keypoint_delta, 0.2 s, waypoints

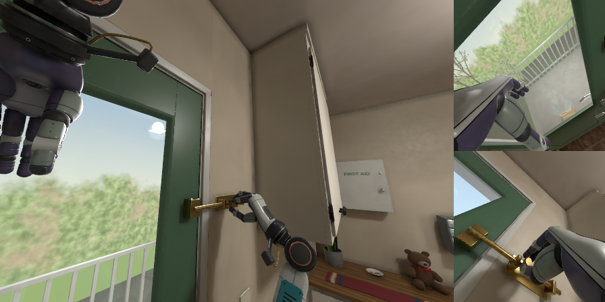R 20 74 532, -79 0 61, 0 -100 1, 12, tips 15 33 122, 21 58 122, 4 61 123, -12 53 120, -28 54 107. L -231 -20 187, 0 100 0, 79 0 -62, 93, tips 15 10 122, 21 -103 119, 4 -105 123, -13 -106 119, -28 -102 98. Camera 1675, 0 -20 98, 100 0 0

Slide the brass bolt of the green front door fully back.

R502500502501488501501511501t501516495i500493498m500496498r500501500l500501500 L500500500
